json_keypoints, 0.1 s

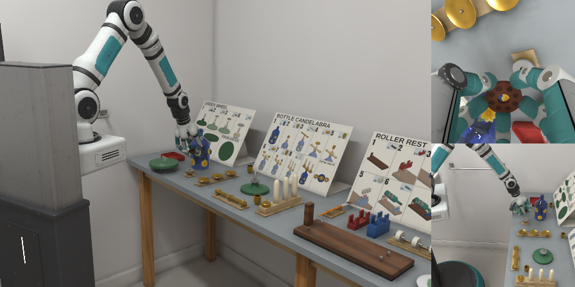R 638 -49 128, 37 -3 -93, 16 99 3, 34, tips 0 -25 146, 24 -8 146, 15 20 146, -15 20 146, -23 -8 146. Camera -773 -975 601, 84 48 -25, 50 -87 1
{"arm": {"points": [592.9, -44.4, 239.7, 633.6, -75.1, 127.7, 642.1, -22.0, 129.2], "thumb": [0.0, -24.8, 145.8], "index": [24.4, -8.3, 146.2], "middle": [15.0, 20.5, 146.1], "ring": [-14.6, 19.8, 146.0], "little": [-23.4, -8.0, 146.0]}}

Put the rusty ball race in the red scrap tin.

{"arm": {"points": [599.4, 7.2, 239.9, 641.0, -11.3, 127.2, 646.8, 26.7, 129.7], "thumb": [0.0, -15.8, 141.8], "index": [11.4, -2.3, 140.1], "middle": [8.0, 8.5, 140.0], "ring": [-7.6, 9.8, 140.0], "little": [-11.4, -4.0, 140.0]}}
